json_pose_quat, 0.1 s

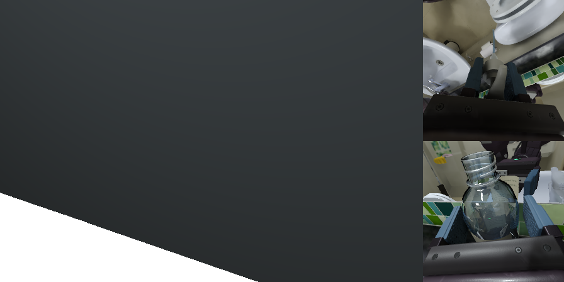R 524 -760 105, 86 -51 1, -51 -86 1, 84. L 628 -193 333, -1 1 -100, 100 -2 -1, 32. Camera 1535 -676 911, -80 24 -55, 32 95 -5
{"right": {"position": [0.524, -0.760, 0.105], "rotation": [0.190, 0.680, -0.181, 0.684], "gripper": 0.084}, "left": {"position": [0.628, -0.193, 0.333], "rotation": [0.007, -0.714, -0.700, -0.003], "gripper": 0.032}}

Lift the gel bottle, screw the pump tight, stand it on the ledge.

{"right": {"position": [0.524, -0.759, 0.105], "gripper": 0.056}, "left": {"gripper": 0.000}}
